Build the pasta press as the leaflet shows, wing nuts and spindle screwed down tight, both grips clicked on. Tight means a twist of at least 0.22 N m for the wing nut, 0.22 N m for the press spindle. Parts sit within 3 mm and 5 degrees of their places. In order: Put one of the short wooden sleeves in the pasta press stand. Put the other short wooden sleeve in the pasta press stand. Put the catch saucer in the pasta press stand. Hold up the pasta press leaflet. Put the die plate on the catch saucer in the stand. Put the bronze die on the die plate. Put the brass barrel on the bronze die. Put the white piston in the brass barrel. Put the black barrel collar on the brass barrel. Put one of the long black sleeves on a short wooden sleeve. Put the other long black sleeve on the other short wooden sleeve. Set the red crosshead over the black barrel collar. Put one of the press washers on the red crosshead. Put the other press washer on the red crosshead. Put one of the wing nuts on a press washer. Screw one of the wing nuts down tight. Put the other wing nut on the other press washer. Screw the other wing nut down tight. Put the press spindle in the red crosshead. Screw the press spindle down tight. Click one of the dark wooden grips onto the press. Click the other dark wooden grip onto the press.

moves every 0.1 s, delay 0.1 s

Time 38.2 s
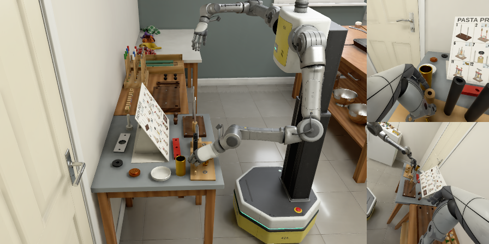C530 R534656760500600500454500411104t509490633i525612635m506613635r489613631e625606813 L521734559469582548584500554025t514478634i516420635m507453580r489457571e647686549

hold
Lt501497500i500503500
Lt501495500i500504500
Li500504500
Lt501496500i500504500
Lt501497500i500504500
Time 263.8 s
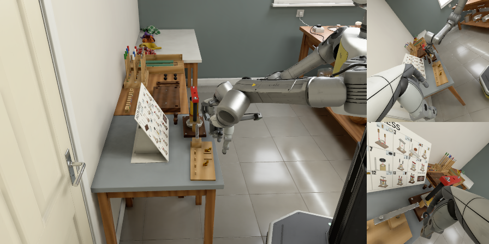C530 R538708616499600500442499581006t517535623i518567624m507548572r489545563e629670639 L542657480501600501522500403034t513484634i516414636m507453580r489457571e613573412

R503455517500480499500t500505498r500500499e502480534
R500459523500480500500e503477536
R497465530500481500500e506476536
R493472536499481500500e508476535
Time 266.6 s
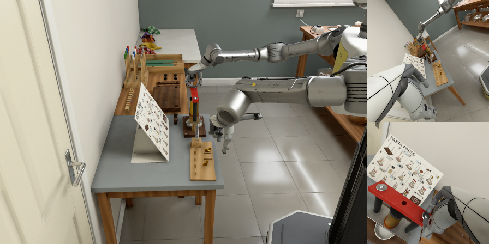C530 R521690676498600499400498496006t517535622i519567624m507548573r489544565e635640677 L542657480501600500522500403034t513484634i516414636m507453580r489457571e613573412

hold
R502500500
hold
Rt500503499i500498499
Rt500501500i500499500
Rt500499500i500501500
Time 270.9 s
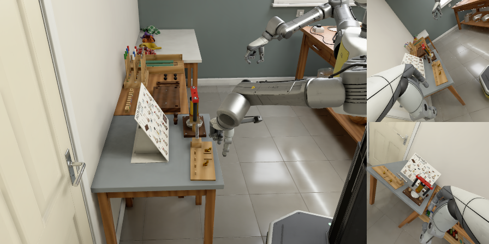C530 R605657681500600500401500487020t516526622i517576623m507547580r489543571e715582698 L542659480501600500522500403034t513484634i516414636m507453580r489457571e612573413

hold
hold
hold
R503499499 L501499499
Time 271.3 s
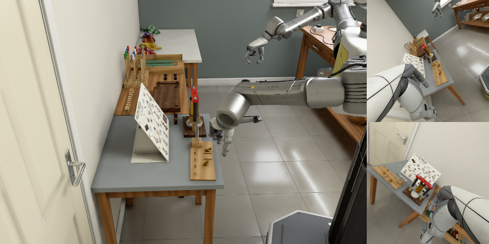C530 R605657682500600500401500487020t516526622i517576623m507547580r489543571e715582698 L542659480501600500522500403034t513484634i516414636m507453580r489457571e612573413

R503499499 L501499499
hold
hold
hold
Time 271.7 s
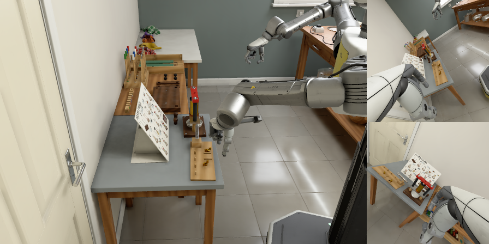C530 R606657681500600500401500487020t516526622i517576623m507547580r489543571e715581697 L542659480501600500522500403034t513484634i516414636m507453580r489457571e612573413

B501496503
B503490507
B506482513
B509475518
B511467523
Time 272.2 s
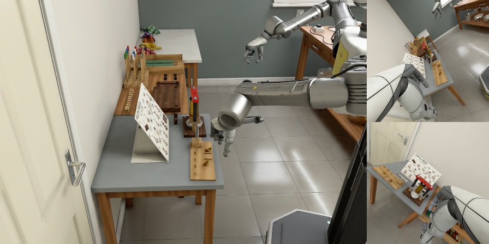C530 R603656683500600501401500486020t516526622i517576623m507547580r489543571e712581702 L543659480501600501524501403034t513484634i516414636m507453580r489457571e615573415

R502500503 B513460527
B516454532
B518449536
B520445540
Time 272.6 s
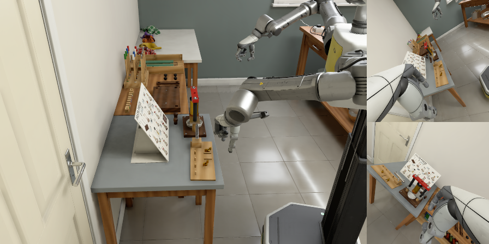C530 R592656693500600500402500478020t516526622i517576623m507547580r489543571e699581719 L548659486500600501532500405034t513484634i516414636m507453580r489457571e624573426

B521440543
B523436546
B524433548
B526431549
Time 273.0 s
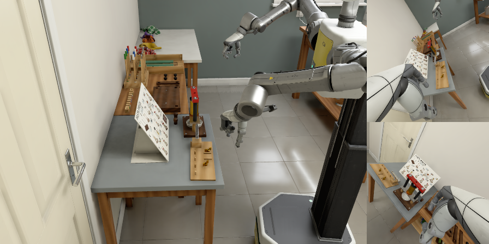C530 R573656705500600500406500466020t516526622i517576623m507547580r489543571e676581745 L554659494500600501543500410034t513484634i516414636m507453580r489457571e637573444

B526429551
B526429551
B526430551
B526431550
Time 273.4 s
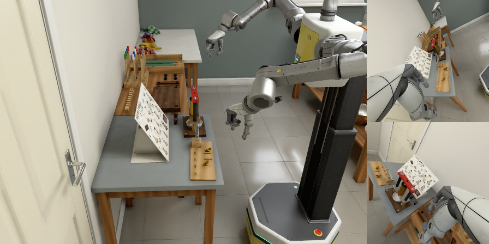C530 R549657717500600500412500453020t516526622i517576623m507547580r489543571e645581771 L561659506500600501556500417034t513484634i516414636m507453580r489457571e650573468

B525432549
B524435546
B522438544
B521442541
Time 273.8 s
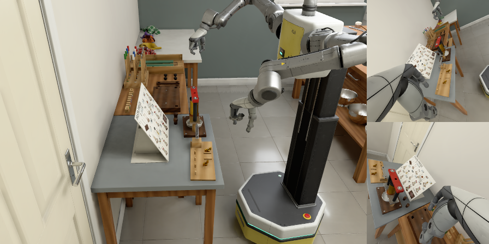C530 R523657725500600500419500441020t516526622i517576623m507547580r489543571e611581792 L565659518500600501567500425034t513484634i516414636m507453580r489457571e659573493

B519447538
B517453534
B514459529
B511465525
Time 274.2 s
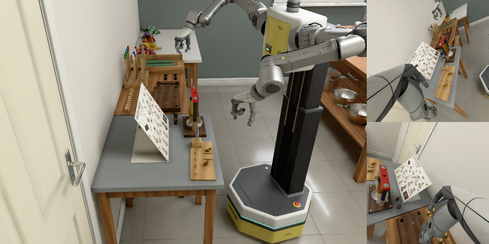C530 R503657729500600500426500433020t516526622i517576623m507547580r489543571e583581805 L567659528500600500575500433034t513484634i516414636m507453580r489457571e663573513

B509472520
B507480515
B504487509
hold
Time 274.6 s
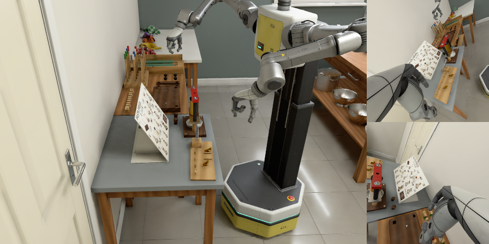C530 R492657730500600500430500428020t516526622i517576623m507547580r489543571e567580810 L568659533500600500578500438034t513484634i516414636m507453580r489457571e665573524

hold
hold
L497509504t501496500i500504500
L491520510t501493500i500507500
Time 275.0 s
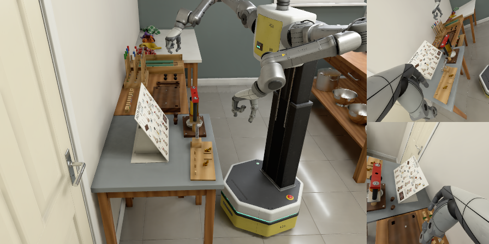C530 R491656730500600500431500428020t516526622i517576623m507547580r489543571e565580811 L569659533500600501579500439034t513484634i516414636m507453580r489457571e665573525

L484532515t502490500i500510500
L481538518t501493500i500504500
L480543520500503500500t500496499i500506499m500500499r500500499
L481545521500506501500t500502500i500502500m500500501r500500499e457518494
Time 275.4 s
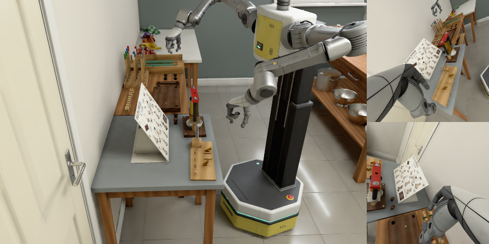C530 R491657730500600500431500428020t516526622i517576623m507547580r489543571e565581811 L562671538501600501579500438021t514475634i516423636m507453580r489457571e656577523

L480546520500509501500t500499500i500505500r499500500
L479545520499512501500t501497500m500500501r500500501
L479545521499514501500t501496500
L479545521499514501500i500504499m500500499r501500500
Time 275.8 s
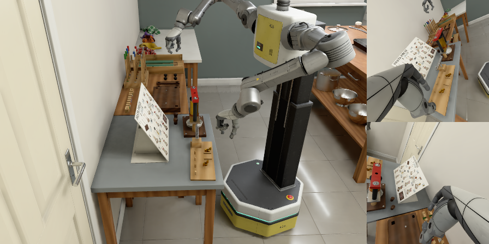C530 R491656730500600500431500428020t516526622i517576623m507547580r489543571e565580811 L554690546501600501571500429018t515474634i517427636m507453581r489457571e638586521

L480545521500513501500t500491498i501511497m500500497r500500497e458539504
L480545520500512501500t500499500i499500500m499500500r500500499e461539508
L480545520500508501500t500497500i500503500m499500500e462538511
L480545520499504501500t499503501i499494501m500500502r500500502
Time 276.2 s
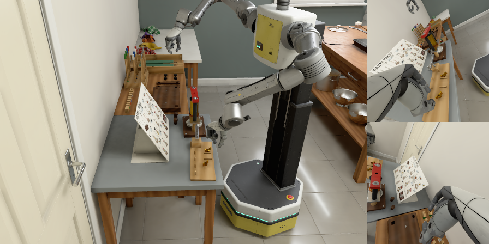C530 R491656730500600500431500428020t516526622i517576623m507547580r489543571e565580811 L545709555500600501556500417008t516468633i517434634m507453579r489457570e621602522

L480542519499502501500
L483539517
L489532511
L496523505
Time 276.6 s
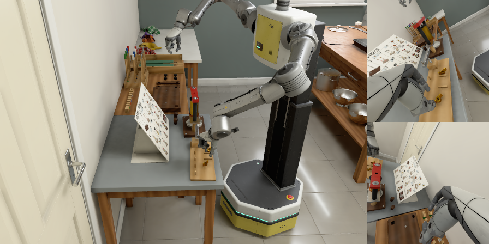C530 R490657730500600500431500428020t516526622i517576623m507547580r489543571e565580811 L536727563500600501552500414013t515470634i516429635m507453580r489457572e609617528

L500511501
L501503500
hold
hold
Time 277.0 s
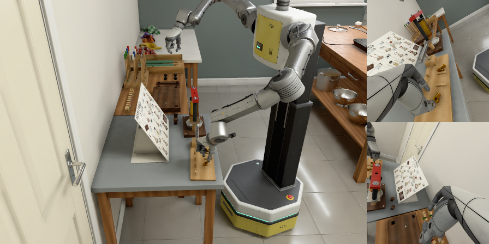C530 R491656730500600500431500428020t516526622i517576623m507547580r489543571e565580811 L535734564500600500552500415014t515470634i516428635m507453581r489457572e607623530

hold
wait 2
L500499499
hold
hold
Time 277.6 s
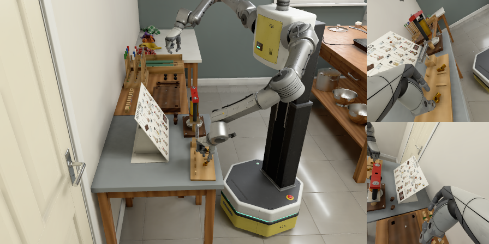C530 R491656730500600500431500428020t516526622i517576623m507547580r489543571e565580811 L535734564500600500552500415014t515470634i516428635m507453581r489457572e607623530

hold
L501506501
L501514502500499499500e492511507
L501518502
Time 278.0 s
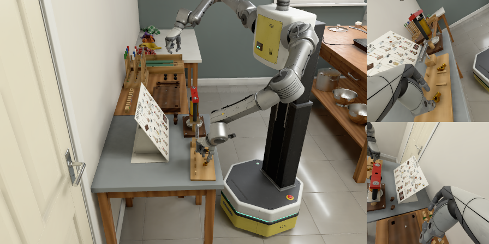C530 R491656730500600500431500428020t516526622i517576623m507547580r489543571e565580811 L534736564500600500552500415014t515470634i516428635m507453581r489457572e607624530

L500517501
L501514500
L502510500
L501505500
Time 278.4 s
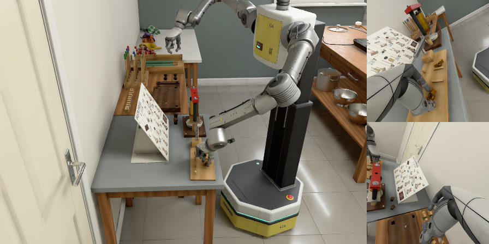C530 R490657730500600500431500428020t516526622i517576623m507547580r489543571e565580811 L534742564501600500553500415014t515470634i516428635m507453581r489457572e605629533

hold
hold
Li500499501
Lt500498500
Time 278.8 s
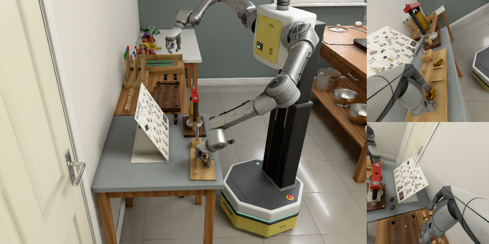C530 R491657730500600500431500428020t516526622i517576623m507547580r489543571e565580811 L534743565501600500553500415014t515471634i516429635m507453581r489457572e605630533

Lt501495500i500503500
Li500504500
Lt501496500i500505500
Lt500497500
Lt500497500i500506500
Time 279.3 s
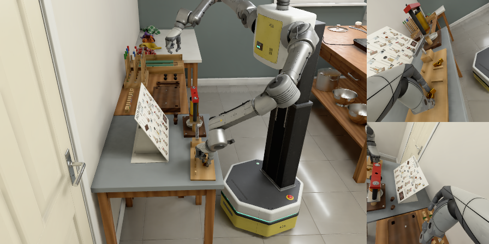C530 R491657730500600500431500428020t516526622i517576623m507547580r489543571e565580811 L534743565500600500553500415008t516466634i517431636m507453580r489457572e605630533

Lt501497500i501506500
Lt500501500i501507500
Lt500495499i501507498m500500499r500500499
Lt501488496i502513495m500500497r500500497
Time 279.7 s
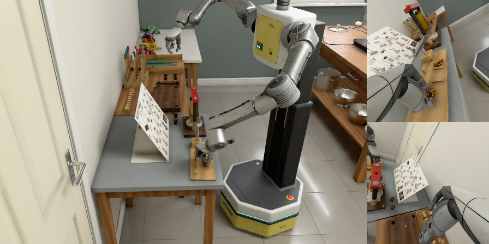C530 R491657730500600500431500428020t516526622i517576623m507547580r489543571e565580811 L534743565500600500553500415005t516465634i517434637m507453580r489457572e605630533

L503500499t502481493i503516493m500500496
L502495500t502481494r500500497
L502487501t502482494i503516494m500500497r500500497
L500477504500501500500t501483495i502517494m500500497r500500497
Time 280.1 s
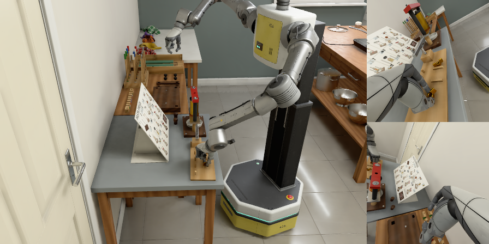C530 R490657730500600500431500428020t516526622i517576623m507547580r489543571e565580811 L535743565501600500553500415003t516463634i518435635m507453577r489457569e605630533

L499469507500502500500t502483495m500500497r500500497e498476494
L499459511500504500500t502483495m500500497r500499497e495468494
L499451515500506500500t502483494m500500497r500499497e496462494
L498446517501507500500t502483494m500500497r500499497e498462495
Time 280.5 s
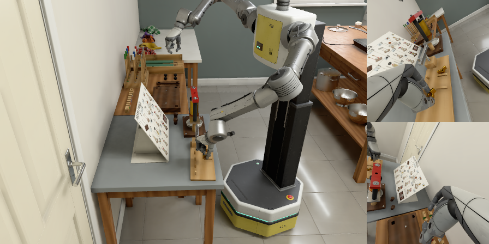C530 R491657730500600500431500428020t516526622i517576623m507547580r489543571e565580811 L534731567500600500550500414003t516463634i517435635m507453574r489456565e605619530

L499445518501507500500t502483494m500500497r500499497e498465497
L498444517500508499500t502483494m500500497e499467498
L498445517500508499500t502483495m500499497r500499499e498469500
L498446521501508500500t502483495r500498499e498471501
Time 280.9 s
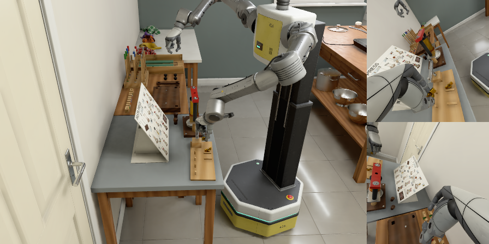C530 R491656730500600500431500428020t516526622i517576623m507547580r489543571e565580811 L533709574500600500541500409003t516463634i517435636m507453570r489455561e605603528

L497448525501509500500t502483495e494472504
L496455534500509499500t502483494
L494463541500509499500t502483494
L493473548500509500500t502483494
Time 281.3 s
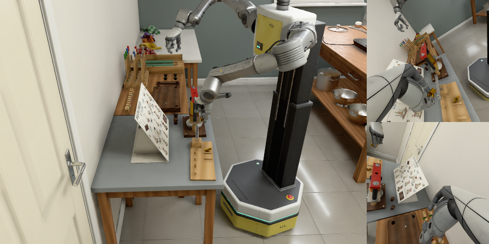C530 R491656730500600500431500428020t516526622i517576623m507547580r489543571e565580811 L531688585500600500530500405004t516463634i517435636m507452568r489453560e603591530

L493482553501508500500t502483494e468492520
L493491556501508500500t502483494
L492496556500508500500t502483494
L493498556500508500500t502483494e463501529
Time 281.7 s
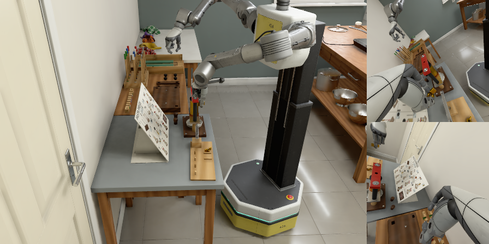C530 R491657730500600500431500428020t516526622i517576623m507547580r489543571e565580811 L528680606501600500518500402004t516463634i517435636m507452568r489453560e591586537

L493499555501507500500t502483494e463501532
L493499554501506501500t502483494
L494500549500506501500t502483494
L497505535t502483494
